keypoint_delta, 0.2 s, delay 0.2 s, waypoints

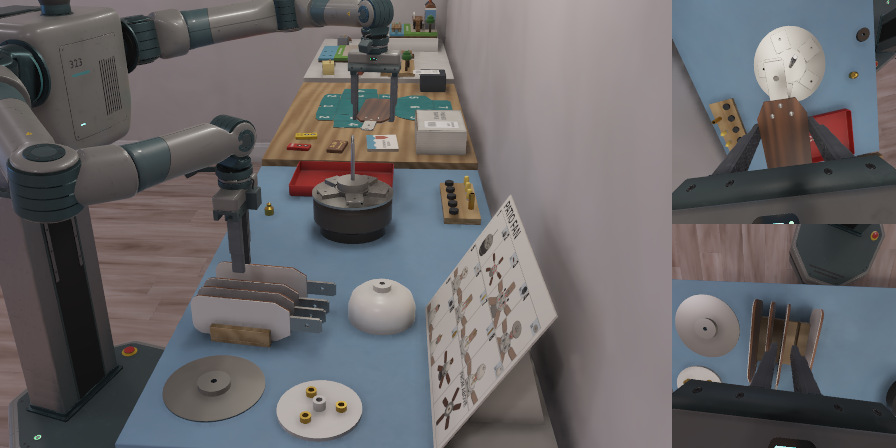R -194 636 1169, 0 100 0, 20 0 98, 25. L 92 496 1696, 0 100 2, -98 -1 20, 84. Base. Camera 771, -1 43 90, 100 1 0

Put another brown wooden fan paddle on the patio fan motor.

R501500501499500501499499501 L556630572527501531481499469 B500500500
